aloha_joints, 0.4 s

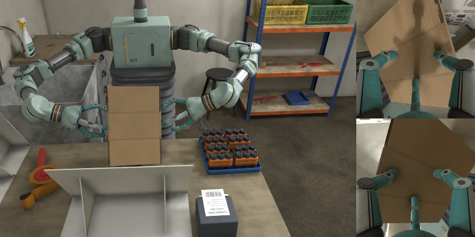R joints 72 48 -73 79 -57 76 -32, 553 -137 1074, -3 94 -34, -93 -15 -35, 84, tips 0 -51 146, 44 25 147, -44 23 146. L joints 93 45 -104 84 -39 65 -35, 535 100 1074, -9 -89 -45, 91 -25 32, 85, tips 0 50 147, 44 -25 147, -44 -25 147. Torso joints 410. Base. Camera 1528 53 1695, -85 7 -53, 8 100 0
[1.617, 0.787, -1.817, 1.468, -0.685, 1.134, -0.608, 0.60, 0.000, 0.050, 0.147, 0.044, -0.025, 0.147, -0.044, -0.025, 0.147, 1.252, 0.834, -1.271, 1.374, -0.990, 1.331, -0.564, 0.59, 0.000, -0.051, 0.146, 0.044, 0.025, 0.147, -0.044, 0.023, 0.146, 0.410, 0.000, 0.000, 0.000]

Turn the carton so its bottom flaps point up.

[1.549, 0.661, -1.866, 1.238, -0.659, 1.374, -0.570, 0.62, 0.000, 0.052, 0.148, 0.044, -0.025, 0.147, -0.047, -0.024, 0.147, 1.217, 0.734, -1.342, 1.142, -0.965, 1.533, -0.546, 0.61, 0.000, -0.050, 0.147, 0.044, 0.025, 0.147, -0.047, 0.025, 0.147, 0.410, 0.000, 0.000, 0.000]
